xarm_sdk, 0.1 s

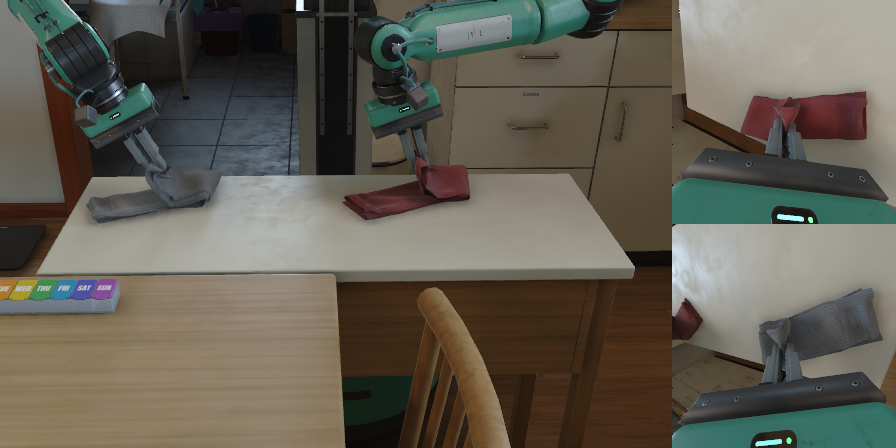R 510 -315 869, -5 45 -89, 8 -89 -45, 6. L 510 110 869, -3 32 -95, 9 -94 -32, 6. Base. Camera 1650 -74 1377, -88 4 -48, 4 100 1
right.set_servo_cartesian([510.1, -314.7, 868.7, -153.3, 0.6, 5.6])
right.set_gripper_position(49)
left.set_servo_cartesian([510.1, 109.8, 868.7, -161.5, -0.2, 5.2])
left.set_gripper_position(48)
base.move(0.0, 0.0, 0.0)

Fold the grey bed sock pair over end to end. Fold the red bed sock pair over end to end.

right.set_servo_cartesian([508.0, -334.9, 838.8, -149.0, 0.6, 7.9])
right.set_gripper_position(39)
left.set_servo_cartesian([508.8, 90.2, 839.7, -158.4, -0.3, 7.5])
left.set_gripper_position(46)
base.move(0.0, -0.1, 0.0)
